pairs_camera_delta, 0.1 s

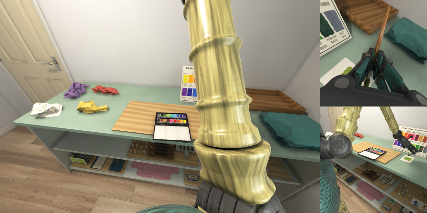R 486 -6 789, 75 35 57, 32 56 -76, 9. Base. Head -40 36. Camera 572, 0 -81 -59

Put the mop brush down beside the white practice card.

position x=+10 y=+6 z=-12 rotation rx=-4.0 ry=-12.2 rz=+2.3 grip=-9 | base forward=+0 left=+0 turn_left=+0.0
